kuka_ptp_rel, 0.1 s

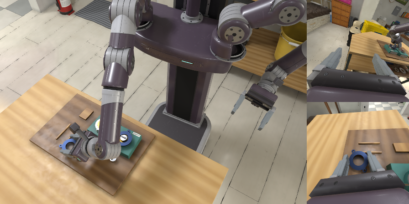R joints -19 78 28 21 127 -81 126, 567 -198 39, 2 -83 -56, -99 -7 8, 54. L joints 104 57 25 127 -104 -66 158, 227 341 119, 96 -17 -24, -14 -98 12, 94. Torso joints 731. Base. Camera 827 285 876, -54 -28 -79, -45 89 -1

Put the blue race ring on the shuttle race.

R: PTP_REL {A1 -0.69, A2 -6.97, A3 6.11, A4 3.65, A5 -1.51, A6 3.36, A7 1.51}
R: GRIP(45.4)
